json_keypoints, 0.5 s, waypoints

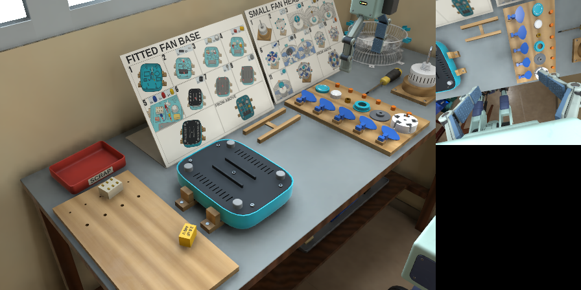R 434 -278 1022, 0 0 -100, 0 -100 0, 138. Base. Camera 13 638 1469, 57 -57 -59, -71 -70 -1
{"arm": {"points": [434.4, -277.8, 1142.2, 434.5, -198.8, 1022.2, 434.4, -356.8, 1022.2]}, "base": [0.0, 0.0, 0.000]}

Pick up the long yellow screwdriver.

{"arm": {"points": [434.4, -277.2, 1142.4, 434.5, -198.2, 1022.4, 434.5, -356.2, 1022.4]}, "base": [6.5, -82.8, 0.000]}
